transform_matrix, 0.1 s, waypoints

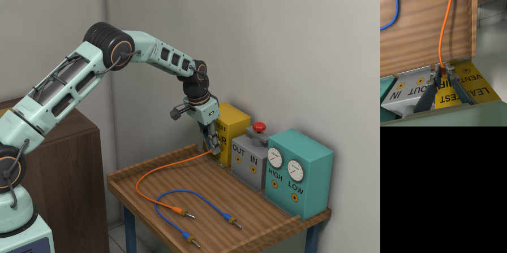R 712 129 70, 28 0 -96, 0 100 0, 15. Base. Camera -257 -1127 999, 51 72 -48, 82 -58 0
matrix: -0.960 0.000 0.282 0.712 -0.001 1.000 -0.002 0.129 -0.282 -0.002 -0.960 0.070; gripper: 0.015
base: 0.000 0.000 0.000

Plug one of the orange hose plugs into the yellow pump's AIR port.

matrix: -0.946 -0.003 0.324 0.732 -0.003 1.000 0.002 0.128 -0.324 0.001 -0.946 0.073; gripper: 0.000
